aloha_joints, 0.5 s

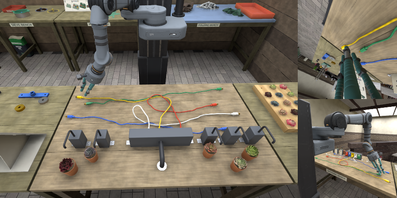R joints 88 -69 69 101 -99 39 -118, 384 -442 68, -6 -57 -82, 8 82 -57, 28. Torso joints 909. Base. Camera 1082 -66 719, -69 2 -72, 3 100 0
[1.540, -1.206, 1.212, 1.754, -1.723, 0.684, -2.056, 0.22, 0.909, 0.000, 0.000, 0.000]

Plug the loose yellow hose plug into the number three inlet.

[1.540, -1.172, 1.260, 1.705, -1.748, 0.681, -2.059, 0.22, 0.909, 0.000, 0.000, 0.000]
